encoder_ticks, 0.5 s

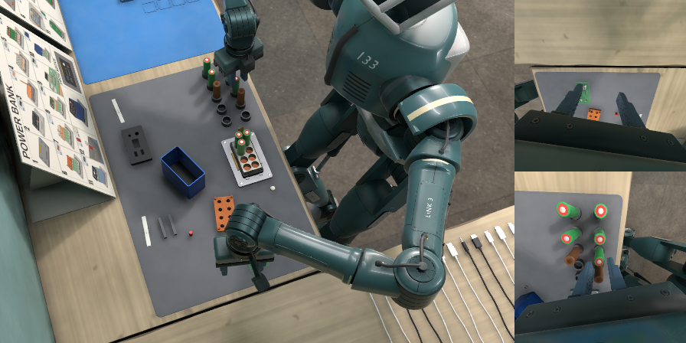R joints 110 50 -126 139 -96 68 -20, 292 -184 73, -1 0 -100, -97 -26 1, 26. L joints 98 59 -98 103 -86 88 -60, 457 296 137, 0 1 -100, 98 -22 0, 62. Torso joints 412. Base. Camera 662 723 1432, -21 -42 -88, -93 35 6
3304,2622,619,3624,961,2818,1823,26,3163,2721,928,3214,1064,3048,1368,62,412,0,0,2048

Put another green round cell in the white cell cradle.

3303,2619,613,3623,955,2813,1826,9,3163,2721,928,3214,1065,3049,1368,62,412,0,0,2048
